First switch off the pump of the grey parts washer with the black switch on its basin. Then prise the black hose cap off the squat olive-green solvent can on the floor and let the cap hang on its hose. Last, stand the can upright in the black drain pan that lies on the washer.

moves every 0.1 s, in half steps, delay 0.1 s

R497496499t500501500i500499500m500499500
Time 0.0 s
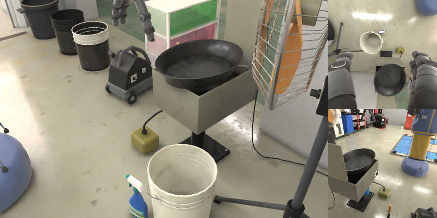C536 R473598501500600500436500577152t500408677i515590678m485590678e384489440

R493508505504502498500t500509500i500491500m500491500e500510489
R486526512510504494500t500512500i500488500m500488500e495530461
R478546520520508490500t500511500i500489500m500489500e490564424
R471562529524512486500t500509499i500490499m500490499e488602399
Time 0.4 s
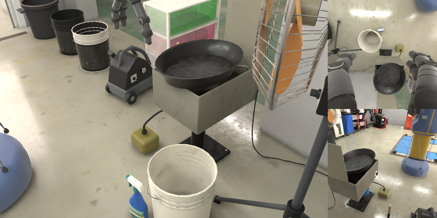C536 R472602503503600505438498578139t500418677i515580679m485580679e383491436

R469574539526514485500t500507500i500489500m500489500e491626395
R469576545526516485500t500506500i500489500m500489500e491632406
R471576549524518484500t500506500i500489500m500489500
R469578556524518484500t500507500i500489500m500489500
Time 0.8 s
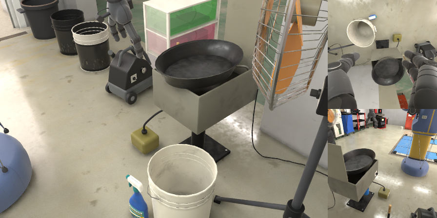C536 R466619512515596522446489584118t500427677i515567678m485567678e380514415

R470580563522520484500t500507500i500489500m500489500
R471580566520522485500t500508500i500489500m500489500
R472576564515520485500t500508500i500489500m500489500
R478564557512518486500t500509500i500488500m500488500
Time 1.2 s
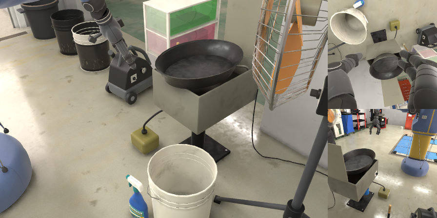C536 R460637526530590533458481589096t500436677i515554678m485554678e381540406

R484552550511518489500t500509500i500488500m500488500
R487546547509516490500t500509500i500488500m500488500
R487544542507514491500t500509500i500488500m500488500e511624506
R491540541508514492500t500511500i500488500m500488500e509608516
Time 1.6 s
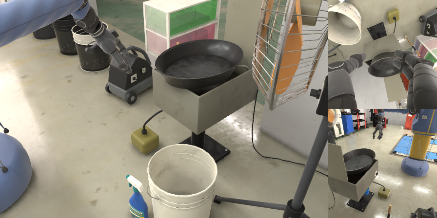C536 R457649537541585535468478592072t500446677i515540678m485540678e384564406

R491536541506516493500t500511500i500494500m500494500e511598521
R488542544505516491500t500512500i500494500m500494500e509610531
R488548555504520490500t500512500i500496500m500496500e513624542
R490554558506522489500t500512500e511626556
